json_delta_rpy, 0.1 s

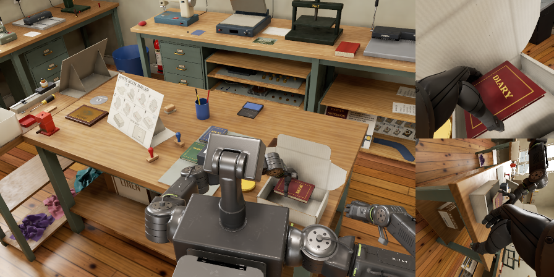R 438 -366 128, 62 -20 -76, 23 97 -6, 44, tips 12 11 105, 17 68 105, 3 67 106, -10 68 102, -23 70 92. L 580 -114 98, -8 -19 -98, -97 25 3, 81, tips 13 16 100, 17 -93 101, 4 -93 104, -10 -93 101, -23 -94 81. Base. Camera -553 -164 1155, 77 26 -58, 27 -96 -7

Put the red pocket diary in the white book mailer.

{"right": {"grip": 0.54}, "left": {"position": {"x": 0.0, "y": -0.5, "z": -13.6}}}
